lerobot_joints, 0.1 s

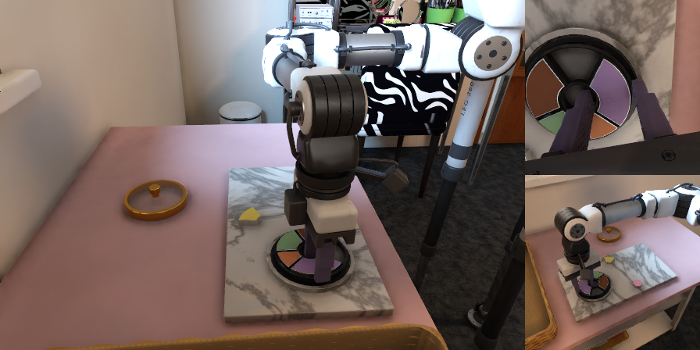R joints 10 88 -86 106 89 -94 -91, 599 331 44, -1 0 -100, -12 99 0, 38. Torso joints 534. Base. Camera 698 718 413, -5 -86 -51, -100 6 0
{"j1.pos": 10.2, "j2.pos": 87.6, "j3.pos": -86.2, "j4.pos": 105.7, "j5.pos": 89.4, "j6.pos": -94.3, "j7.pos": -91.3, "grip.pos": 35, "t1.pos": 534.0, "forward.pos": 0.0, "left.pos": 0.0, "turn_left.pos": 0.0}

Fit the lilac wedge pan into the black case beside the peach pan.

{"j1.pos": 10.2, "j2.pos": 87.6, "j3.pos": -86.3, "j4.pos": 105.7, "j5.pos": 89.3, "j6.pos": -94.2, "j7.pos": -91.3, "grip.pos": 40, "t1.pos": 533.9, "forward.pos": 0.1, "left.pos": 0.0, "turn_left.pos": 0.0}
